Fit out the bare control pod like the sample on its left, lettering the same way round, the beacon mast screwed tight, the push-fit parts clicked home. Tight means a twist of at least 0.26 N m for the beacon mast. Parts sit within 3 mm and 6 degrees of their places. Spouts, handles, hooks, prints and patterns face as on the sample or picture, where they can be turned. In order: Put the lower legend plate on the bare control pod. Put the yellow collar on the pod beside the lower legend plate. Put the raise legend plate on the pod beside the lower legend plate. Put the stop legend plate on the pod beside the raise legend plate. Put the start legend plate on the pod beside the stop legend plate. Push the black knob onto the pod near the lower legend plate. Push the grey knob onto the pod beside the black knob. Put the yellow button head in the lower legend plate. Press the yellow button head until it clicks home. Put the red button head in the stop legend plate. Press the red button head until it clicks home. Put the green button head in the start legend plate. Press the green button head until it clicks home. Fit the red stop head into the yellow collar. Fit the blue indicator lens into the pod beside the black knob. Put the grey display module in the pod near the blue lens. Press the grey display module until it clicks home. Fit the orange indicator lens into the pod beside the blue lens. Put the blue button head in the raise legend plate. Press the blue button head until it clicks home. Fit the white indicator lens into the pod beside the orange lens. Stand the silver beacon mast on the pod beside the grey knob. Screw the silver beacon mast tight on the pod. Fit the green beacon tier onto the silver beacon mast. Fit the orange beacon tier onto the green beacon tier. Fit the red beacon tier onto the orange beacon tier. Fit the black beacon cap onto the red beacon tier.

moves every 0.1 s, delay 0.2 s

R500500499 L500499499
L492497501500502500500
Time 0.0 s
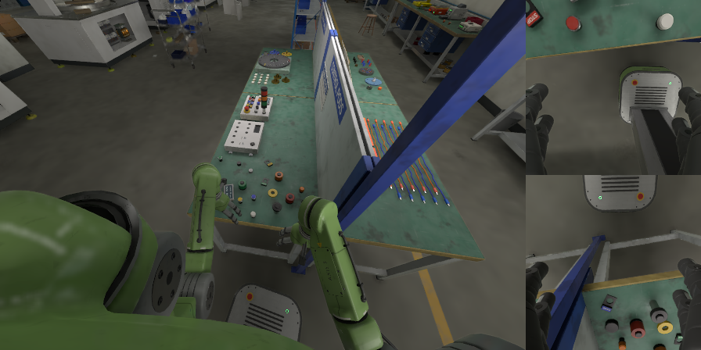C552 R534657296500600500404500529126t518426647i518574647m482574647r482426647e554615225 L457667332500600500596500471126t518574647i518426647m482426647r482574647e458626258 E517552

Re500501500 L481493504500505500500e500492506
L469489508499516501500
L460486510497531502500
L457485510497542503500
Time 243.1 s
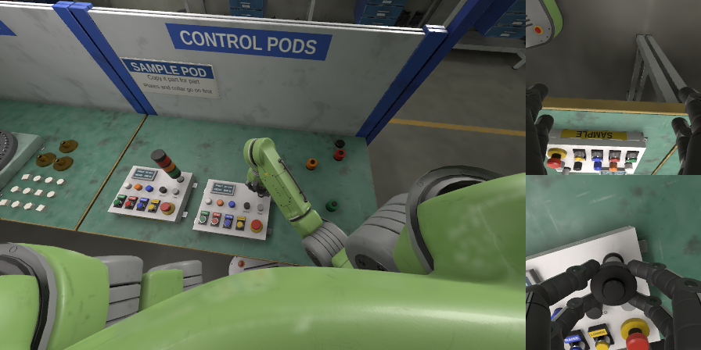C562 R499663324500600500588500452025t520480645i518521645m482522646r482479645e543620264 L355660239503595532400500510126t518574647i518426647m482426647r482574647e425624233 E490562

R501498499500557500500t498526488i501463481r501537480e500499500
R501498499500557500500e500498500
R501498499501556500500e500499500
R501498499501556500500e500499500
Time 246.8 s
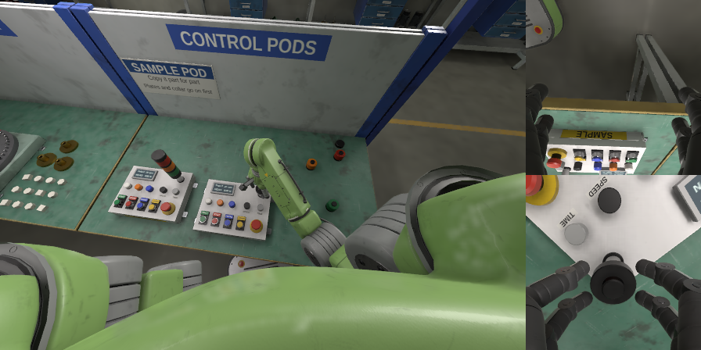C562 R499663324500600500425500566046t519469646i518531647m482531646r482469646e543622264 L355661239503595532400500510126t518574647i518426647m482426647r482574647e425624233 E490562

R501500499500440500500
R501499500500441500500
R502500500500441500500
R502500500500441500500e501486498 Le500501500
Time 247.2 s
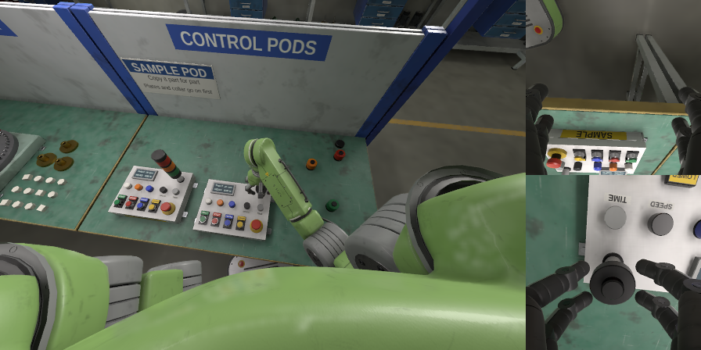C562 R499663324500600500401500487046t519469646i518531647m482531646r482469646e543618263 L355661239503595532400500510126t518574647i518426647m482426647r482574647e425624233 E490562

R501499500500441500500e501491499
R501499499500441500500
R501500499500440500500e500500500
R501500499500440500500e500503500
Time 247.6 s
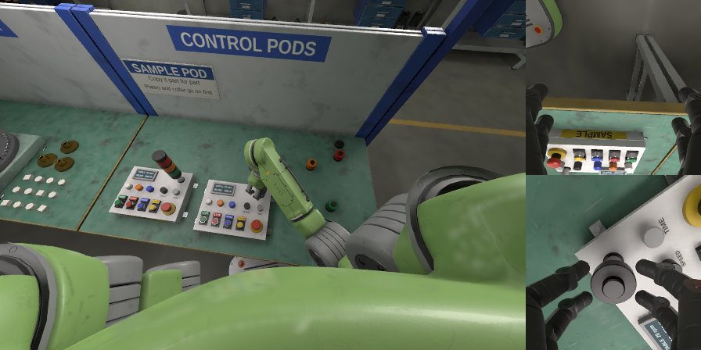C562 R499664324500600500444500417046t519469646i518531647m482531646r482469646e544615263 L355662239503595532400500510126t518574647i518426647m482426647r482574647e425625233 E490562

R501499500500441500500
R501499500500441500500e500500500
R501500500500441500500
R501500500500441500500e500500499
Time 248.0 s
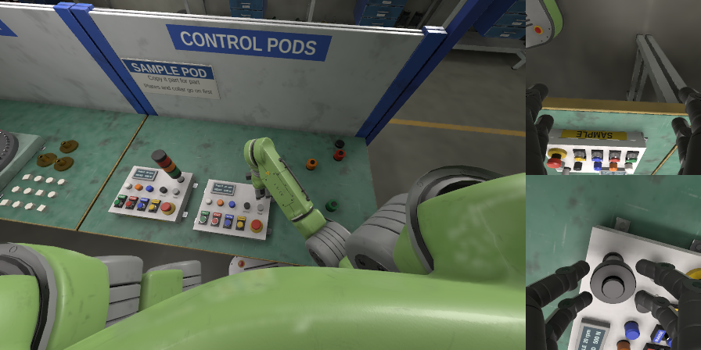C562 R499663324500600500526500403046t519469646i518531647m482531646r482469646e544614263 L355661239503595532400500510126t518574647i518426647m482426647r482574647e425625233 E490562

R502499499500440500500e500501500
R502499499500440500500e500502500
R501500500500444500500e500501500
R501500500500465500500
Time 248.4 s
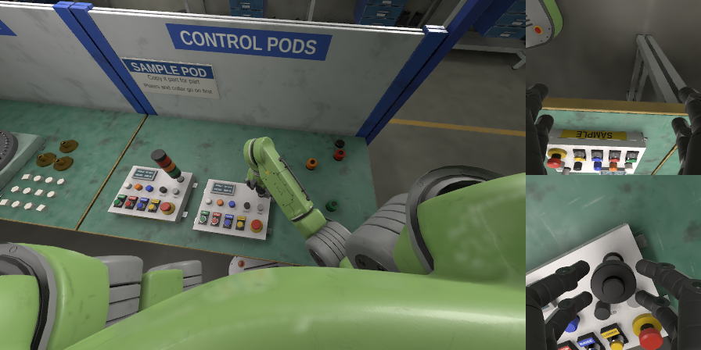C562 R499662324501600500590499456046t519469646i518531647m482531646r482469646e544613263 L355660239503595532400500510126t518574647i518426647m482426647r482574647e425624233 E490562

R501500500500486500500
hold
hold
R501499499t500502500i500497500m500498500r500502500
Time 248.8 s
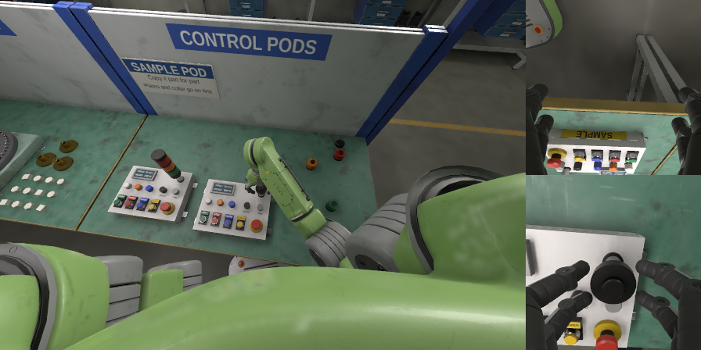C562 R499662324501600500600499497046t519469646i518531647m482531646r482469646e544613263 L355660239503595532400500510126t518574647i518426647m482426647r482574647e425624233 E490562

Rt500507500i500491500m500492500r500508500
Rt500511500i500489500m500489500r500512500
Rt500503500i500494499m500494499r500506499
Rt500511496i500480493m500482494r500518494
Rt500520491i500468484m500471486r500530486
